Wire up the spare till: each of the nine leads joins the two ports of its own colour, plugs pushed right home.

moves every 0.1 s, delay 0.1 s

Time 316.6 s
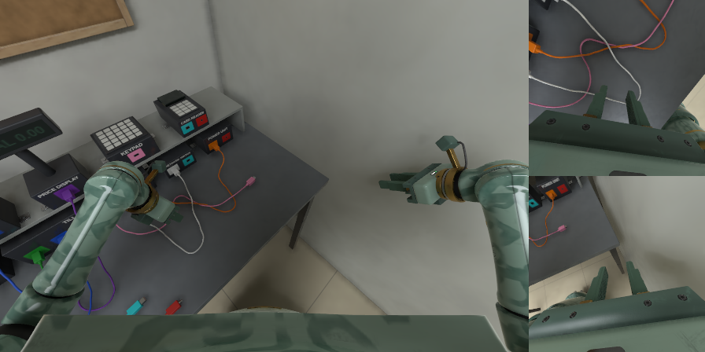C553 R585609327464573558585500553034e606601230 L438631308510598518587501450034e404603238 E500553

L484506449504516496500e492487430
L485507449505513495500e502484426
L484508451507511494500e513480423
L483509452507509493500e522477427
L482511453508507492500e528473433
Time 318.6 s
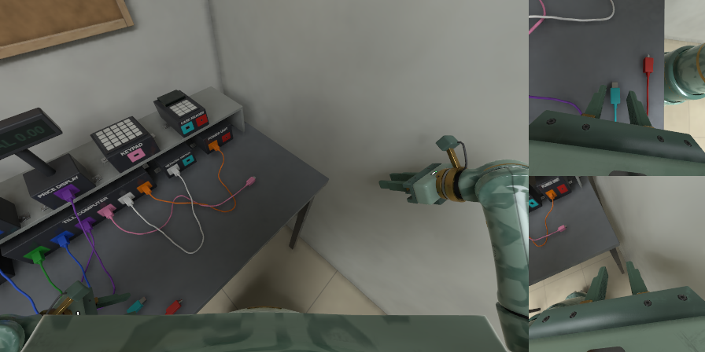C553 R585609327464573558585500553034e606601230 L421647258541586530560500420037e419585175 E500553

L501516500e510508504
L500512500e508507504
L500507500
L500503500
L500502500500500500463
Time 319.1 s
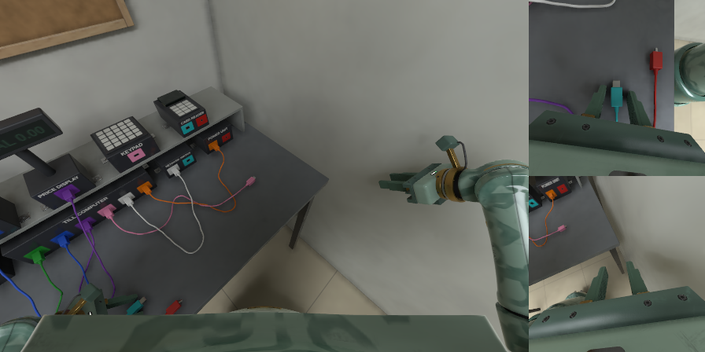C553 R585609327464573558585500553034e606601230 L421654258541586530560500420037e423588176 E500553

hold
hold
hold
hold
hold
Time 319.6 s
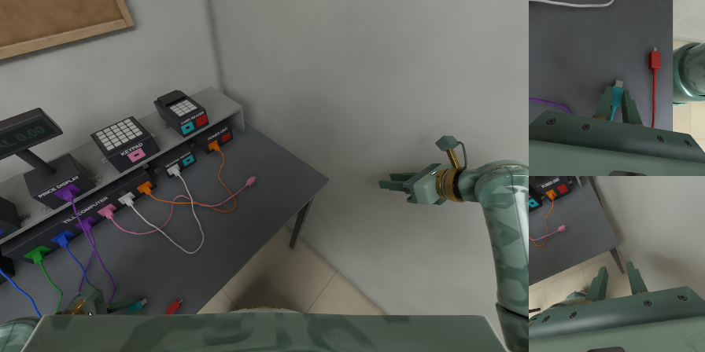C553 R585609327464573558585500553034e606601231 L421654258541586530560499420018e422588177 E500553

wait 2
Le497499500
Le489494499
Le483490498
L499499501
L500492502
L504482504
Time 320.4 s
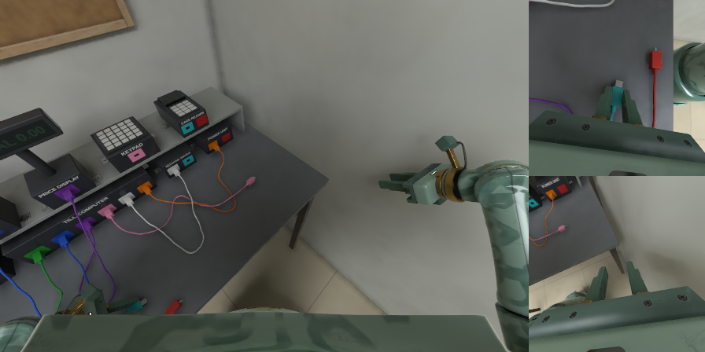C553 R585609327464573558585500553034e606601231 L421654258541586530560500420018e417585176 E500553

L511472509501502498500e491495499
L520470517503503496500e490501506
L530477527504505494500e491511515
L538484535505504493500e490518524
L542490538504502494500
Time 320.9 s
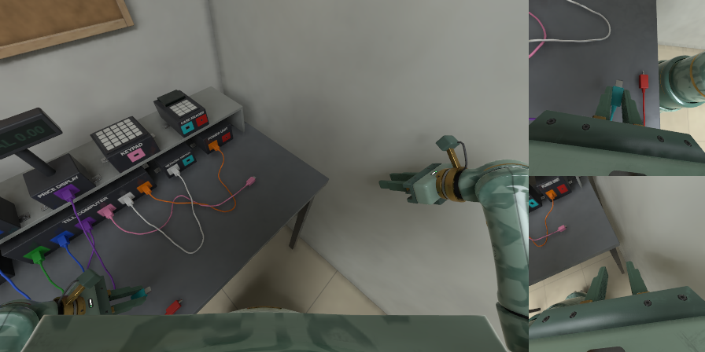C553 R585609327464573558585500553034e606601230 L429642265546583532557500418018e413585178 E500553

L542492539503499495500
L542493540502495497500
L541493539500491500500e527532533
L540492540498487502500e538533536
L535490540496484504500e542530542
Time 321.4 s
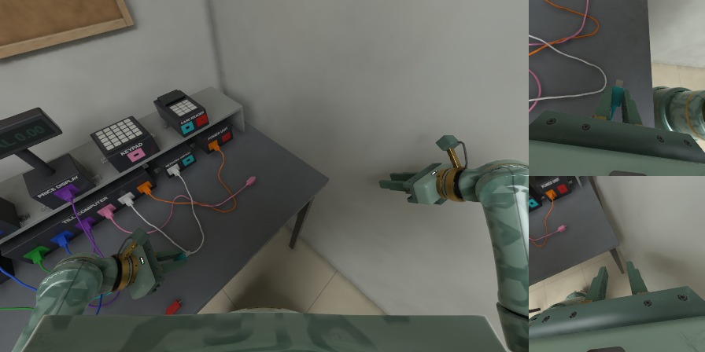C553 R585609327464573558585500553034e607601230 L451638286549579538561500421018e418600194 E500553

L526487538492482507500e544527550
L509483534487480510500e544522559
L488480529482479512500e542515567
L474480528481476511500e532507571
L470484533485472508500e531499566
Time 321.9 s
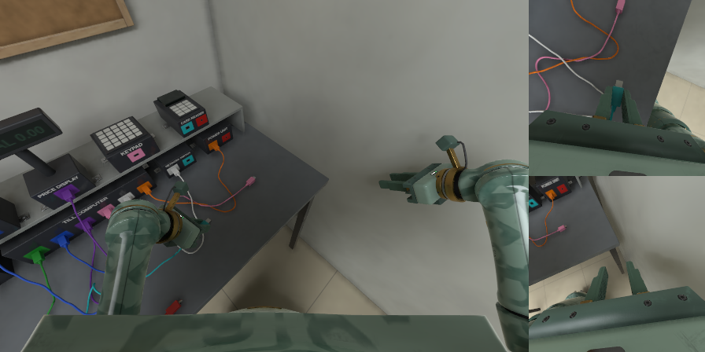C553 R585609327464573558585500553034e606601230 L460631305523591535584499446018e440613223 E500553

L474490538490469505500e529493556
L483495541495466502500e521491545
L490500543500465500500e508491535
L496504543505465500500e498493527
L500505544508465501500e493493523
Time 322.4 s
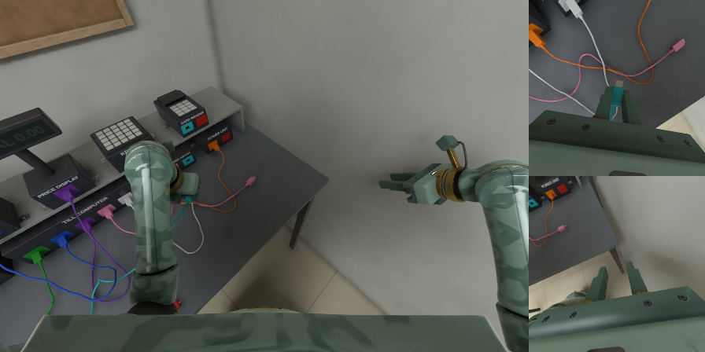C553 R585609327464573558585500553034e606601230 L449626326500597525600500501018e452610251 E500553

L504507545511465502500e494493523
L504510545512467504500e496491523
L502515544512471506500e497489525
L498521540510477505500e496487525
L492527534507484504500e492488523
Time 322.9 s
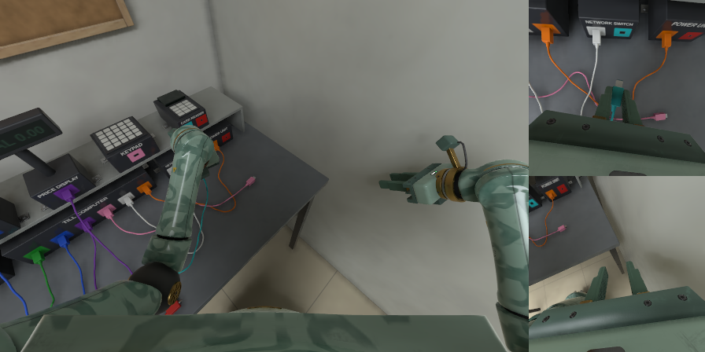C553 R585609327464573558585500553034e606601230 L451630350474590535581501558018e451605265 E500553

L487530527504491502500e487490519
L483532521502496501500
L484529515
L487522509
L492514504500500499500
